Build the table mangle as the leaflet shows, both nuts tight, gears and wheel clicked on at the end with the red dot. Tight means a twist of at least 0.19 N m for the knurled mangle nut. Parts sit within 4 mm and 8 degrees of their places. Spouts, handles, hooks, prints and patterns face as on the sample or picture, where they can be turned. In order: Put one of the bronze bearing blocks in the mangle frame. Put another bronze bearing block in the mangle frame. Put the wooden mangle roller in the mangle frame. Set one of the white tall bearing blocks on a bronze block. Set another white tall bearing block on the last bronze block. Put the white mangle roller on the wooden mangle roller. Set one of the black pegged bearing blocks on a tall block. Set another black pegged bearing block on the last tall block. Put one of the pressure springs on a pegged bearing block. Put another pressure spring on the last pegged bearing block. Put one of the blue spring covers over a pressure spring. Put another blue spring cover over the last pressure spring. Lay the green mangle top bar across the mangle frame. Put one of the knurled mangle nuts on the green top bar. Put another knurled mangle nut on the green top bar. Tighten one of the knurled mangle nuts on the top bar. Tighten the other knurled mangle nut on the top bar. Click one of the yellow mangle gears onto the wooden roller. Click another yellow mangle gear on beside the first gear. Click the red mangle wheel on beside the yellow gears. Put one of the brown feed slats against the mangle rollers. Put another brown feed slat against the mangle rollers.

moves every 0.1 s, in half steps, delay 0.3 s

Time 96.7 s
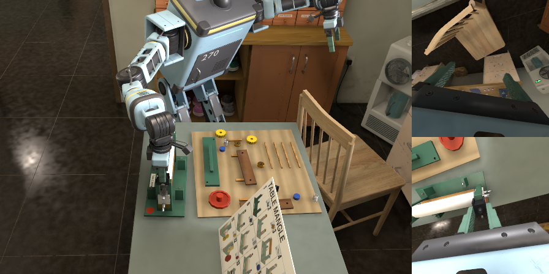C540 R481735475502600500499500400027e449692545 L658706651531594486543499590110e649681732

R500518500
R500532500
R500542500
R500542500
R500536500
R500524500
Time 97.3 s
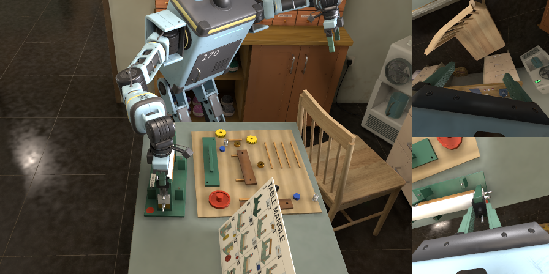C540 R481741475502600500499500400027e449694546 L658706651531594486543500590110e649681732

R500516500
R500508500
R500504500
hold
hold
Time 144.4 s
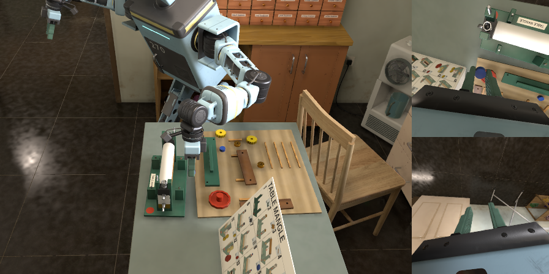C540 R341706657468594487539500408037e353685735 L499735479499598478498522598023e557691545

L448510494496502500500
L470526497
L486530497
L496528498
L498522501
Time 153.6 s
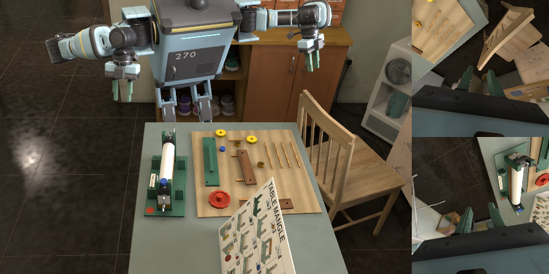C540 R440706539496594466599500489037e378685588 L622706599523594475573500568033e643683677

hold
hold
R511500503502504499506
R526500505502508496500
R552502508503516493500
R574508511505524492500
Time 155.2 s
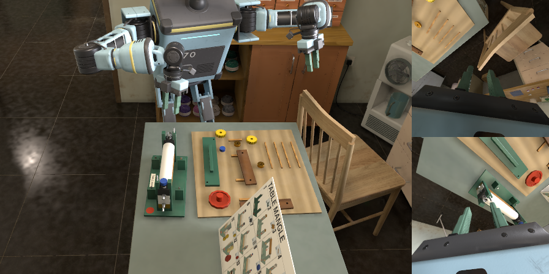C540 R485723547495598481577492436043e412681565 L622706599523594475573500568033e643683676

R596576516508540493500
R599576517506540491500
R596572516508540490500
R588570514508536493500
R570566511506528494500
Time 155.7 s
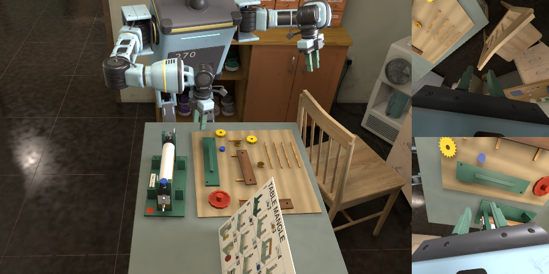C540 R512744552496600493546495411043e437692559 L622706599523594475573500568033e643683676

R548560506504520495500
R524550502502512496500
R512540500
R504528500499502498500
R500518500
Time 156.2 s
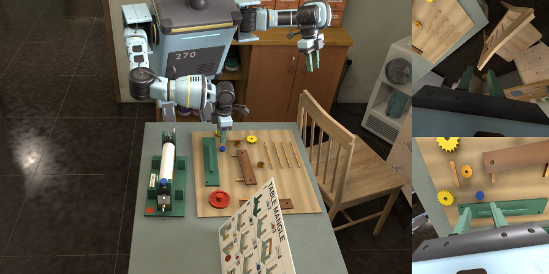C540 R533762555500600500518500402043e456703561 L622706599523594475573500568033e643683676

R500510500
hold
hold
hold
R499508498
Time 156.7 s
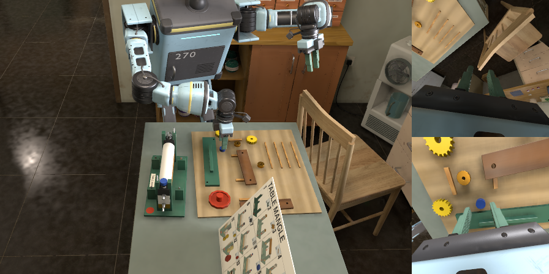C540 R534770556501600500515500401043e457707562 L622706599523594475573500568033e643683677

R499518498
R500526500
R500528500
R500524500
R500516500
hold
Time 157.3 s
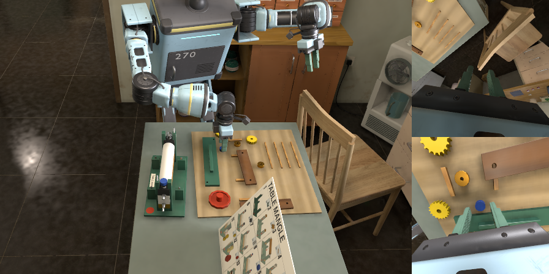C540 R534773555501600500515500401043e458709563 L622706599523594475573500568033e643683677

R500502500
R500502500500500500460
R500502500500500500460
R500500500500500500460
hold
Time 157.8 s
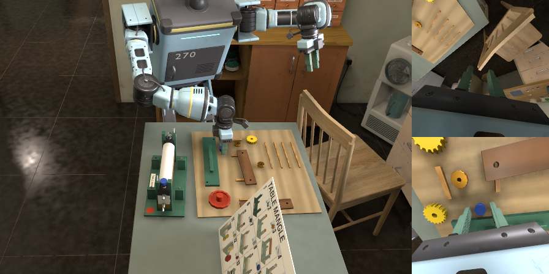C540 R534777555501600500515500401043e458711563 L622706599523594475573500568033e643683677

hold
hold
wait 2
R500486500
R500470500
R495444499
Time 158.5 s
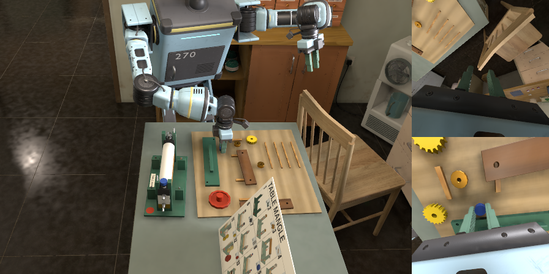C540 R534777555501600500515500401023e458711563 L622706599523594475573500568033e643683677

R485424495497500499500
R458410485493504500500
R433406478491506501500
R415410472488508500500
R407416470488508500500
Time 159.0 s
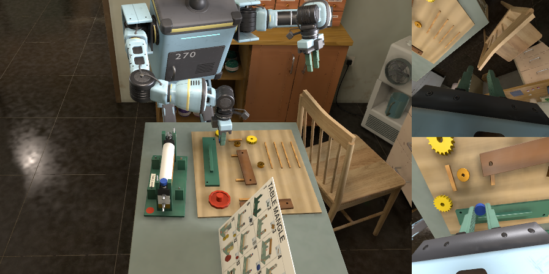C540 R532763555502600498515498401023e455705561 L622706599523594475573500568033e643683677

R403420467487510501500e408448502
R405420466486510499500
R409426469488508500500
R410438470488508500500
R416460474488506500500
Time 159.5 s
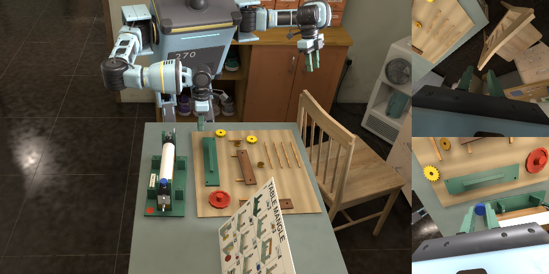C540 R508739546501599486507486401023e433692559 L622706599523594475573500568033e643683677

R424484476491506501500
R441508480493504500500
R456526485495502499500
R474534492
R491532496498502501500
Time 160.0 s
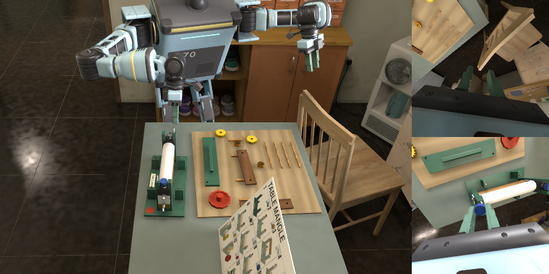C540 R486728539501597476501476403023e411686565 L622706599523594475573500568033e643683677

R499526498
R500522500500500500500
R500514500
R500510500
hold
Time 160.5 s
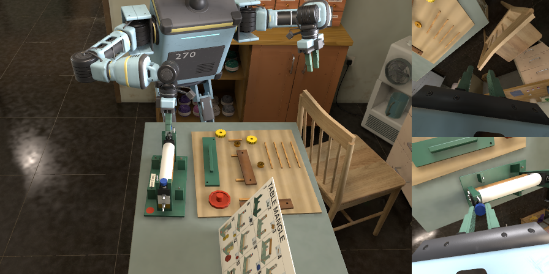C540 R481736537500596474500474404023e405690567 L622706599523594475573500568033e643683677

hold
R500500500
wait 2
R500502500
R501506502
R501508502
R501508502
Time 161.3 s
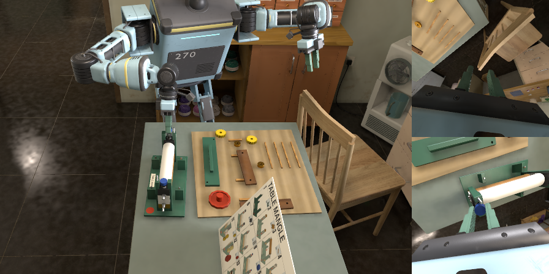C540 R481738537501596474500474404023e405691567 L622706599523594475573500568033e643683677

R500506500
R503506501
R503504498
R503502493
R503502493507500500500e503494498
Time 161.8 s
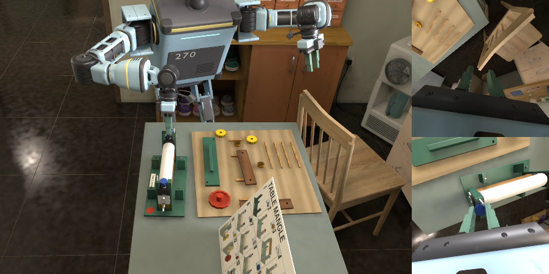C540 R481740538501596474500474404023e405692567 L622706599523594475573500568033e643683677

R502504496521500499500e511494496
R502506499528500500500
R500508500529500499500
R501508502525500499500
R501506502516500500500
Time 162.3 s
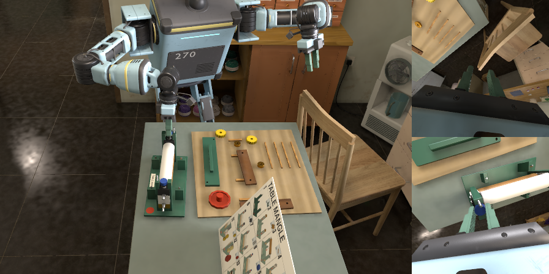C540 R481741537500599483499483401023e406691566 L622706599523594475573500568033e643683677

R500504500509500499500
hold
R500502500
hold
hold
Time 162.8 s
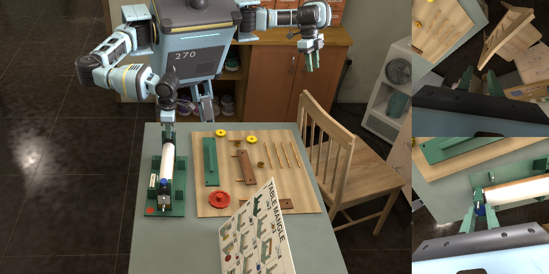C540 R481742537501600500499500400023e409692565 L622706599523594475573500568033e643683677

R500500500500500500510
hold
hold
hold
R500494500
R500480500
